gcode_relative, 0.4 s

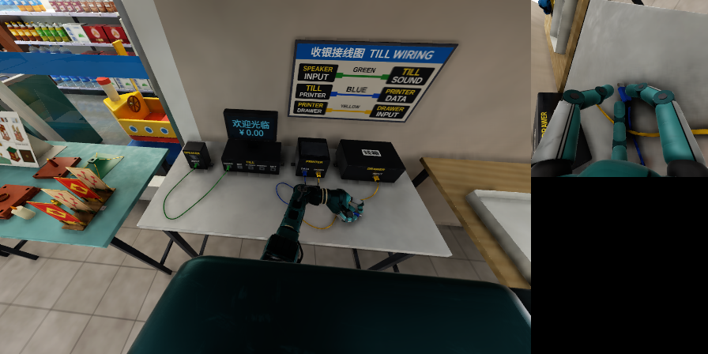R -296 -463 845, -81 4 -59, 59 -3 -81, 22, tips 0 -19 153, 17 10 153, -17 10 153. Base. Head -85 50. Camera 37 -77 1488, 6 -64 -77, -100 -9 0

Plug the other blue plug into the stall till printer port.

G91 G1 X-0.7 Y1.0 Z-4.9 A0.0 B0.0 C0.0 S0.0
M100 (thumb) 0.0 9.9 -5.0
M100 (index) -12.1 -6.8 -6.9
M100 (middle) 12.1 -6.8 -6.9
